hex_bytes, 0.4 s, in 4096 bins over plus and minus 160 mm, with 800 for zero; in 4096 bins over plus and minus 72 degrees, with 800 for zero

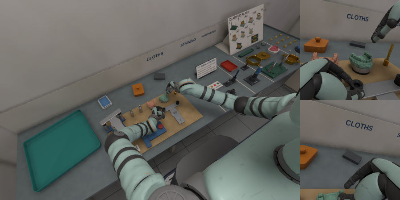R 56 720 593, -47 88 1, 1 -1 100, 5, tips 13 27 104, 13 52 105, 6 37 62. L 26 799 497, 70 60 40, 50 1 -87, 5, tips 20 -29 103, 14 -55 104, 5 -38 53. Base. Camera 827, -6 80 59, 100 8 0

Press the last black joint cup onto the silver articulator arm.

80081480F800800800F0A80080080080080080080080080086E7E97AB800800800FFF801A2F9887935B599F800800800800800800
